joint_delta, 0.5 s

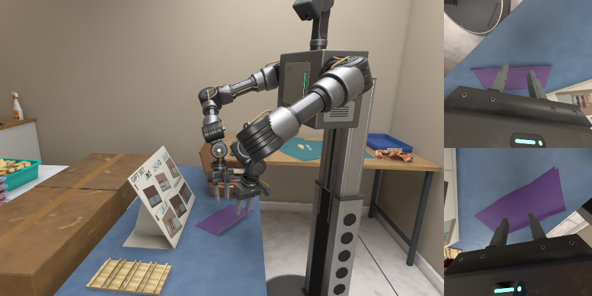R joints 72 9 -115 92 -52 -15 56, 416 -31 83, -4 19 -98, -91 -40 -4, 40. L joints 66 20 -113 112 -57 -40 108, 361 95 83, 13 -17 -98, 91 42 5, 40. Torso joints 914. Base. Camera 649 1074 622, -20 -94 -27, -98 20 1

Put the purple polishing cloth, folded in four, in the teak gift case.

R518456467396496610308500 L453463546447538448598500 B500500500
